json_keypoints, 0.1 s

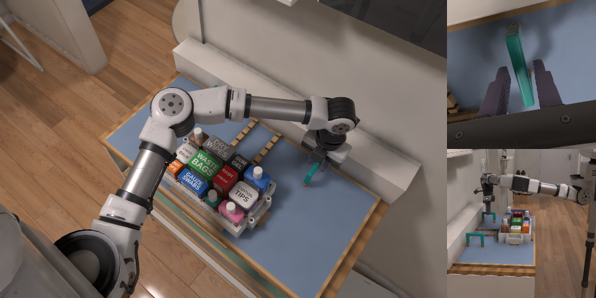R 803 -164 90, 0 0 -100, 1 -100 0, 29. Base. Camera 319 -255 908, 38 34 -86, 64 -77 -3
{"arm": {"points": [802.7, -163.7, 209.8, 802.7, -139.7, 89.7, 803.2, -188.5, 89.9]}, "base": [0.0, 0.0, 0.000]}

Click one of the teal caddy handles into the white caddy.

{"arm": {"points": [802.5, -163.7, 207.8, 802.8, -154.1, 87.8, 803.0, -174.1, 87.9]}, "base": [0.0, -0.1, 0.000]}
